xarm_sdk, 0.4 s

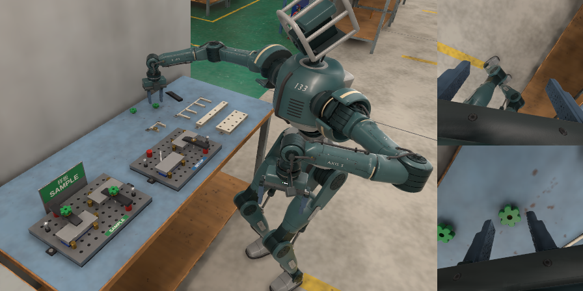R 435 -630 45, 0 1 -100, -100 4 0, 47. L 374 349 195, 0 0 -100, 72 -70 0, 110. Base. Camera 895 896 941, -39 -70 -60, -89 45 5
right.set_servo_cartesian([434.9, -629.9, 45.3, -179.8, 0.5, -92.1])
right.set_gripper_position(363)
left.set_servo_cartesian([373.5, 349.0, 194.8, -179.9, 0.2, 45.7])
left.set_gripper_position(850)
base.move(0.0, 0.0, 0.0)

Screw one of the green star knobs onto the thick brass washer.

right.set_servo_cartesian([435.1, -629.2, 42.8, -179.6, 0.1, -91.8])
left.set_servo_cartesian([373.2, 349.2, 194.5, -179.9, 0.3, 45.7])
base.move(0.1, 0.0, 0.0)
